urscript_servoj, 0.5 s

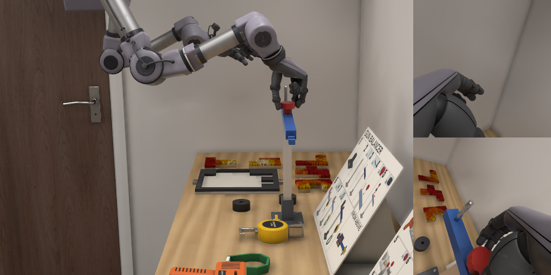R joints 22 13 94 35 -85 -33, 568 -288 342, 0 -1 -100, 79 62 -1, 45, tips 15 17 124, 23 76 125, 5 77 125, -11 40 66, -27 38 59. L joints -17 9 135 149 57 -86, 464 261 414, 81 -13 -58, -31 -92 -22, 96, tips 15 12 123, 26 -105 124, 5 -106 125, -16 -106 122, -40 -102 103. Torso joints 727. Base. Camera 479 -2003 650, -8 97 -23, 100 7 -3
servoj([0.3881, 0.2317, 1.6355, 0.6047, -1.4922, -0.5793]) # right
rq_move(136) # right
set_thumb([0.015, 0.017, 0.124]) # right
set_index([0.023, 0.076, 0.125]) # right
set_middle([0.005, 0.077, 0.125]) # right
set_ring([-0.011, 0.040, 0.066]) # right
set_little([-0.027, 0.038, 0.059]) # right
servoj([-0.3023, 0.1501, 2.3508, 2.5997, 1.0006, -1.4994]) # left
rq_move(0) # left
set_thumb([0.015, 0.012, 0.123]) # left
set_index([0.026, -0.105, 0.124]) # left
set_middle([0.005, -0.106, 0.125]) # left
set_ring([-0.016, -0.106, 0.122]) # left
set_little([-0.040, -0.102, 0.103]) # left
set_torso([0.727])
set_base([0.000, 0.000, 0.0000])

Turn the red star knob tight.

servoj([0.7103, 0.2493, 1.1413, 0.8872, -1.9017, -1.5253]) # right
set_index([0.023, 0.077, 0.125]) # right
servoj([-0.3035, 0.1491, 2.3515, 2.5981, 1.0007, -1.4997]) # left
set_base([0.000, 0.000, -0.0001])
